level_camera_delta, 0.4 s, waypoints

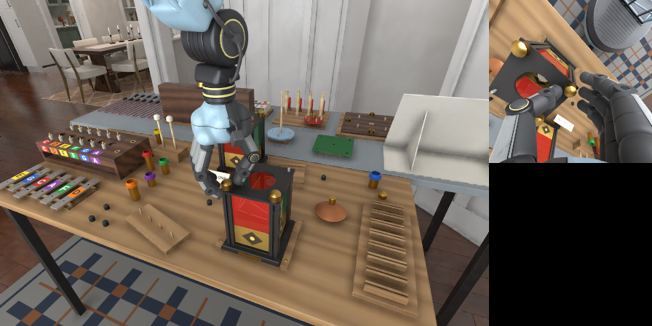R -53 327 466, -1 100 0, -95 -1 -31, 29, tips 0 -28 176, 30 25 178, 0 25 178, -30 25 178. Base. Camera 541, -2 53 85, 100 4 0

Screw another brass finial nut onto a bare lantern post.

R500501500500500500477t500508500i500494500m500493500r500493500 B500500500
